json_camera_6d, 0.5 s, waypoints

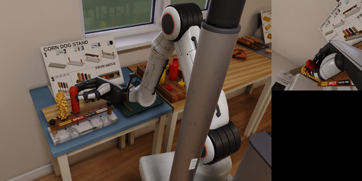R -248 13 950, -84 29 -45, -53 -48 69, 26, tips 20 41 178, 30 89 179, 6 89 177, -14 57 94, -30 56 85. Base. Camera 749, 4 -82 -56
{"arm": {"position": [-0.248, 0.013, 0.950], "rotation": [0.020, -0.826, -0.563, -0.534, -0.485, 0.693], "gripper": 0.026, "thumb": [0.020, 0.041, 0.178], "index": [0.030, 0.089, 0.179], "middle": [0.006, 0.089, 0.177], "ring": [-0.014, 0.057, 0.094], "little": [-0.030, 0.056, 0.085]}, "base": [0.000, 0.000, 0.000]}

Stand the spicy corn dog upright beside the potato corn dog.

{"arm": {"position": [-0.249, 0.020, 0.955], "rotation": [0.018, -0.826, -0.564, -0.534, -0.484, 0.693], "gripper": 0.011, "thumb": [0.023, 0.058, 0.174], "index": [0.028, 0.076, 0.175], "middle": [0.006, 0.085, 0.176], "ring": [-0.014, 0.057, 0.094], "little": [-0.030, 0.056, 0.084]}, "base": [0.000, 0.000, 0.000]}
